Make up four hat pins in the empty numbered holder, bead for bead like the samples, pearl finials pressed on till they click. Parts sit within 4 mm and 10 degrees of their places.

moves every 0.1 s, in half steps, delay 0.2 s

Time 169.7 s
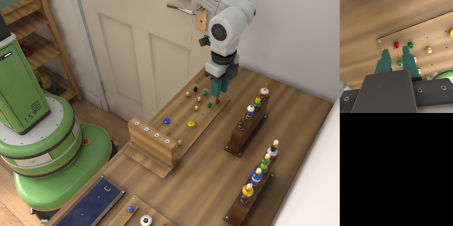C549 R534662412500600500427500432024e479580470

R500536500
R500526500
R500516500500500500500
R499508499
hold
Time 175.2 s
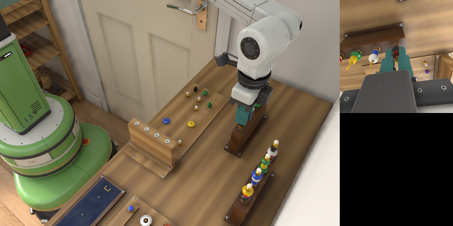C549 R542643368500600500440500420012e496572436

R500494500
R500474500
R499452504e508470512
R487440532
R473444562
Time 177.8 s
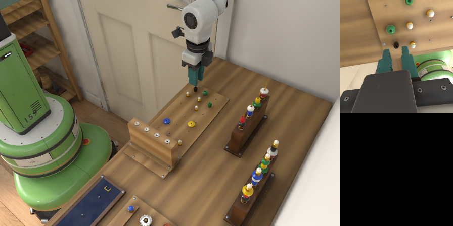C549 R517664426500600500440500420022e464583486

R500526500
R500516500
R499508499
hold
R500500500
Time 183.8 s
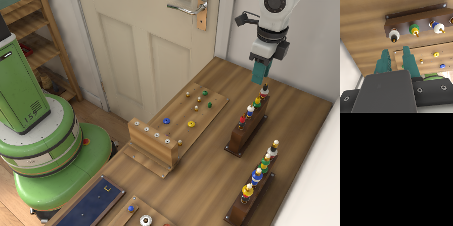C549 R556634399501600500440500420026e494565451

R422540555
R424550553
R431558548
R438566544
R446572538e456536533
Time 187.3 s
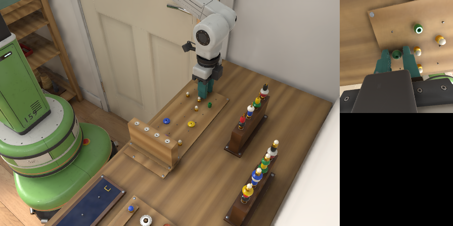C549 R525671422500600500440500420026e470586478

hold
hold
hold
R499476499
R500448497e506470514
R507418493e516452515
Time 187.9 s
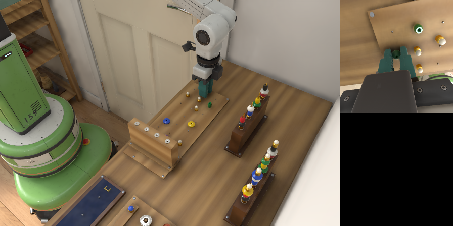C549 R525671422500600500440500420017e470586478

R515402484
R527398468
R538404456
R549416444
R557426435e557458441
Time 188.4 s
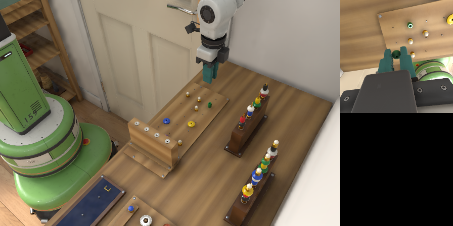C549 R529648417500600500440500420017e477573478

R562440427e559462427
R566452422e555470417
R569468419e550478407
R568480421e544482402
R554496436e531492417
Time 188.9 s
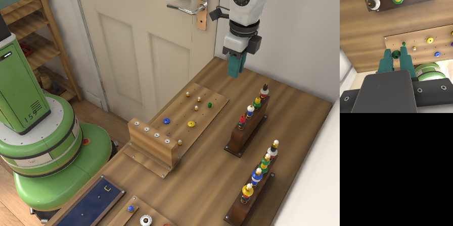C549 R543632400499600500440500420017e490565462

R538506456e519500438
R519508479e507500471
R507504493
R501500501
hold
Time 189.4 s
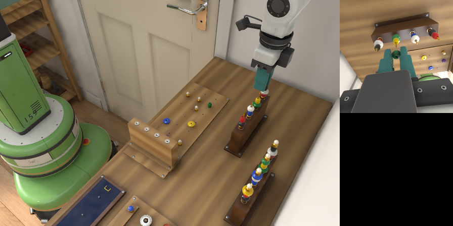C549 R555631386500600500440500420017e497563443

hold
hold
R500514500
R500526500
R500530500
R500524500
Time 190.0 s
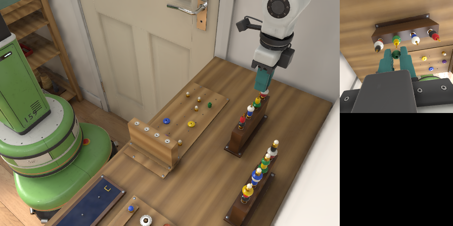C549 R556633386500600500440500420017e497565443

R500526500
R499530501
R499520501
hold
R499500499
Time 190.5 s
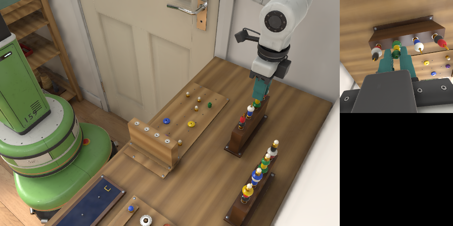C549 R556640386500600500440500420017e496568442

R499500499
hold
hold
R500500500500500500513
hold
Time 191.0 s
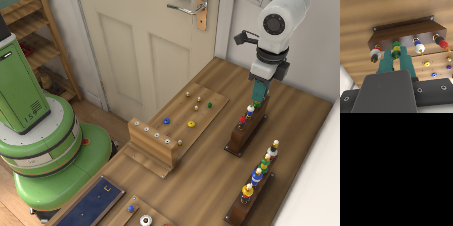C549 R556641386500600500440500420017e496568442

hold
hold
hold
hold
R497488500
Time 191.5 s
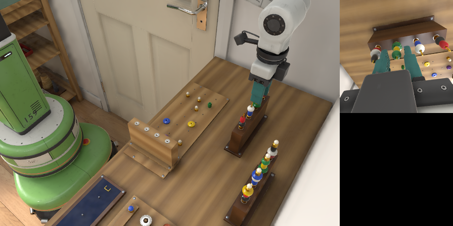C549 R556641386500600500440500420030e496568442

R496466502
R475458504500502500500
R437468507500506500500e487486559
R407488509500508500500
R397502511500510500500
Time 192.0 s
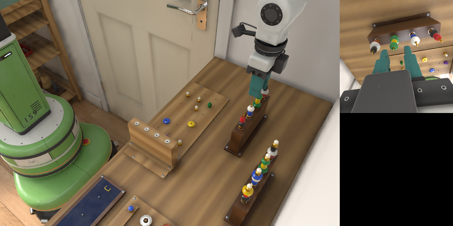C549 R549634387500600500439500421030e495566448

R394518511500512500500
R394526511500512503500e470520554
R396532513500512503500e471520546
R400538511501512501500e470524541
R401546510500512500500e469532534
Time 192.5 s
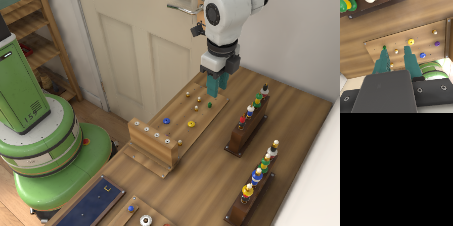C549 R522638390500600500431500428030e487570464

R405550508499512501500e470530530
R413556509499512501500e470534524
R421566509501512501500
R438564508501510501500
R459552506
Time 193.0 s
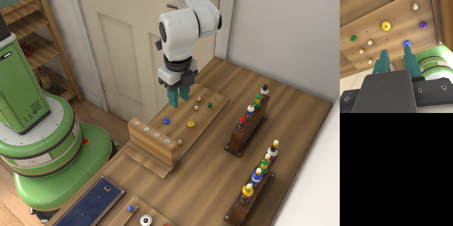C549 R498653392501600500423500436030e479579471

R479534502500504500500
R492516500500502500500
hold
hold
R500516500
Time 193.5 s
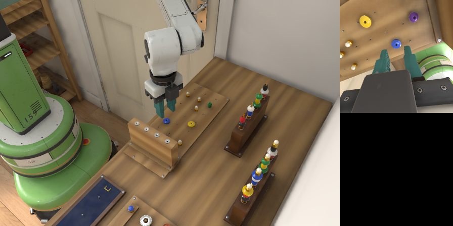C549 R492661393500600500421500438030e477583472

R500536500
R500544500
R501540501
R500530500
R499518499
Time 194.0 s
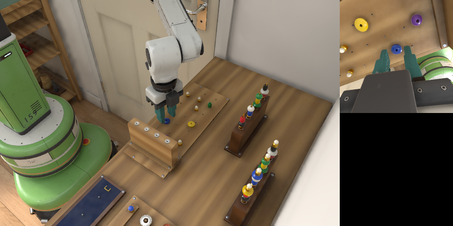C549 R493668393500600500421500438030e475586471

R500508500
hold
hold
hold
R500498500500500500470
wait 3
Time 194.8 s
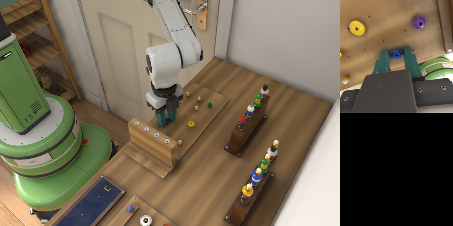C549 R493672393500600500421500438030e475589470

hold
hold
hold
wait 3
R500476500
R501450499e512472508
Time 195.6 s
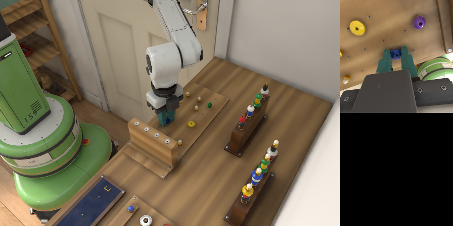C549 R493672393500600500421500438021e475589470

R511422497500496500500e520458508
R524406495500494500500e524454503
R542402490500492500500e528454496
R557408482500490500500e533454485
R571418479500488500500e536458473
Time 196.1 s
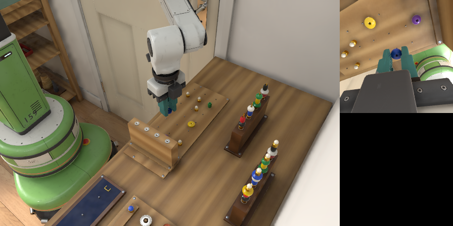C549 R496654392501600500423501436021e480579471

R581430477500488500500e536460467
R590440474499488501500e535464459
R595448474500488500500
R599458472500488500500
R602468472500488500500
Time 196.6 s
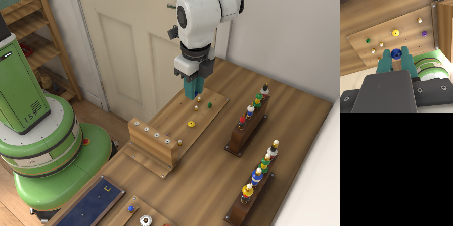C549 R517635386499600500431500428021e489568462

R604480470500488497500
R599492472500488497500e528480431
R580502478500492497500
R556508486500496497500
R528508493
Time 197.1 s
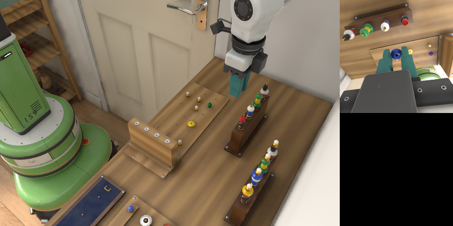C549 R544629379499600500439500421021e497564444

hold
hold
hold
R500500500
R500502500
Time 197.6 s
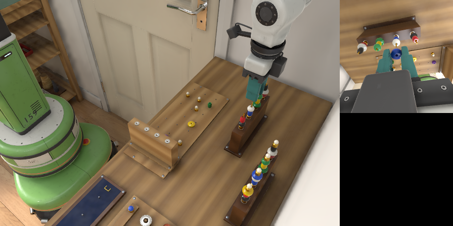C549 R549630377500600500440500420021e497564442

R500516500
R500530500
R500532500
R500524500
R500524500
R500524500
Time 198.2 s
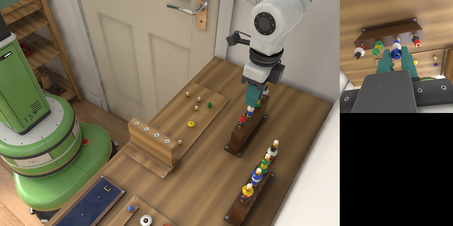C549 R549636377500600500440500420021e497567441

R500516500
hold
hold
hold
hold
R499500501500498500510
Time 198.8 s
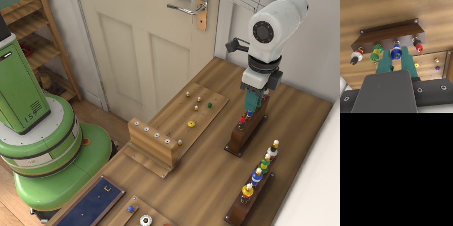C549 R549640377500600500440500420021e496569440

hold
hold
hold
hold
hold
R499486499
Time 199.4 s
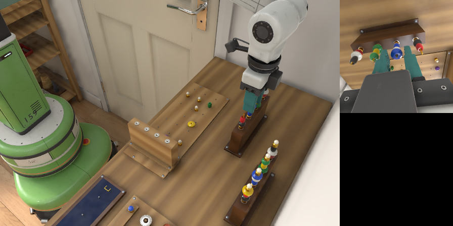C549 R549640377500600500440500420031e496569440

R496464502
R480458506500494500500e502478521
R459470512500484500500e493488540
R446490518500474500500e486500550
R441506519499468501500
